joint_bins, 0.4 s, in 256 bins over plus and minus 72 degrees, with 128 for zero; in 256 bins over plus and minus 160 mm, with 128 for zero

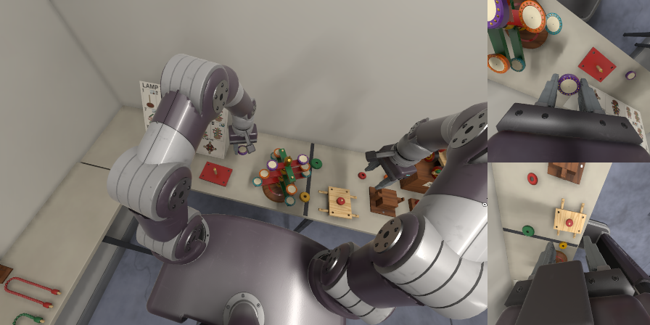R joints 23 10 36 94 0 41 41, 401 -330 262, 0 0 -100, -90 -44 0, 56. L joints -9 13 44 88 -1 35 30, 427 130 213, 0 1 -100, -34 94 1, 39. Torso joints 803. Base. Camera 7 16 863, 49 13 -86, 25 -97 0

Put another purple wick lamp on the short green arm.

128 128 128 128 128 128 128 152 107 136 117 114 127 144 156 79 128 128 128 128
